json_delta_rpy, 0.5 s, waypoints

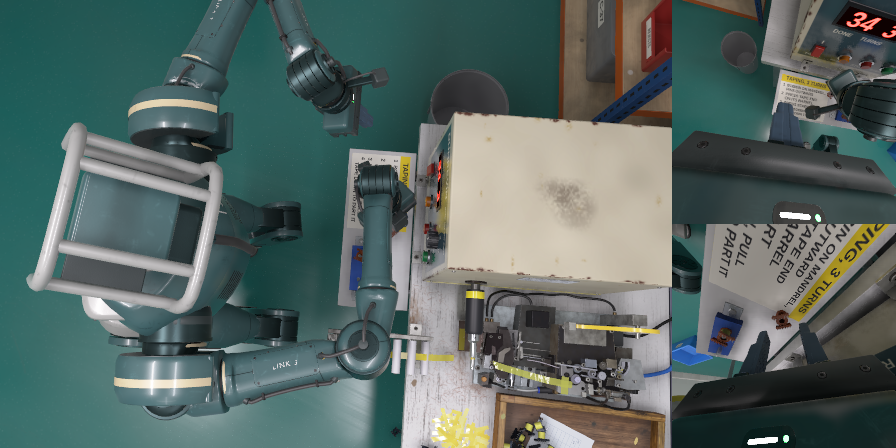R 432 65 775, 21 -26 -94, 77 64 0, 42. L 368 240 959, 45 -4 -89, -9 -100 0, 0. Base. Camera 315 -126 2012, 0 16 -99, 100 -1 0

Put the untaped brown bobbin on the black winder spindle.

{"right": {"position": {"x": 0.3, "y": -0.4, "z": -14.5}, "rotation": {"roll": 0.6, "pitch": -0.1, "yaw": 1.7}, "grip": 0.31}, "left": {"position": {"x": -0.1, "y": 0.0, "z": 0.0}}, "base": {"forward": -0.1, "left": 0.0, "turn_left": 0.0}}
